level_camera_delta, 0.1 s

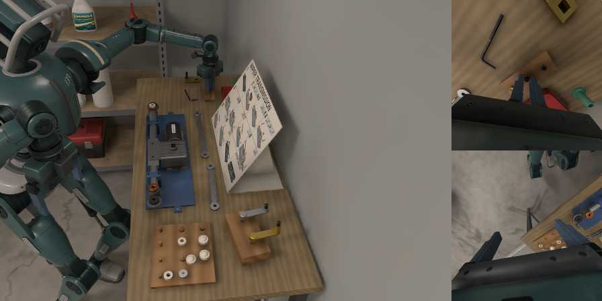R -357 671 623, -1 100 0, 36 0 93, 110. L -34 895 1476, -1 100 0, 74 0 68, 13. Base. Camera 928, 3 65 76, 100 -4 0

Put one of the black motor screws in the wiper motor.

L500500500500500500487 B500500500
